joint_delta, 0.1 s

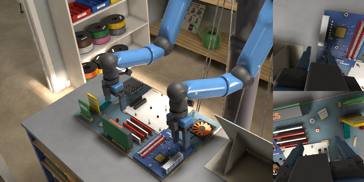R joints 3 24 85 0 -109 -3, 571 -244 122, 0 0 -100, 0 -100 0, 94. L joints -17 19 90 -13 -105 11, 553 124 111, 12 18 -98, -2 -98 -19, 44. Torso joints 790. Base. Camera 1230 686 1088, -51 -59 -63, -71 70 -9

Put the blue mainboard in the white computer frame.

R500500499500500500500 L544543407584524501500
